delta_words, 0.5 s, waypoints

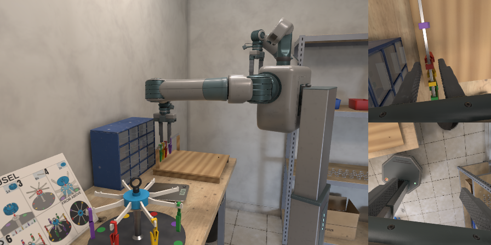R 468 23 1647, 0 100 0, 63 0 78, 128. L -114 394 1438, 0 100 0, 95 0 -31, 36. Base. Camera 571, 0 19 98, 100 0 0

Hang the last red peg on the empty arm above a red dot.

R right 0 tipaway 0 L up 6 close 36 B500500500
